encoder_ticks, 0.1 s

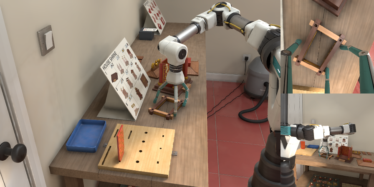R joints 111 63 -120 115 -91 73 70, 435 -253 -1, 0 0 -100, -95 32 0, 136, tips 0 -107 196, 51 29 200, -50 29 199. Torso joints 288. Base. Camera 334 907 724, 20 -85 -49, -98 -22 -2
3312,2762,683,3362,1018,2879,2842,136,0,-107,196,51,29,200,-50,29,199,288,0,0,2048

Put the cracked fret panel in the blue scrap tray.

3315,2763,684,3363,1021,2883,2841,136,0,-107,195,50,29,200,-51,29,199,288,0,0,2048
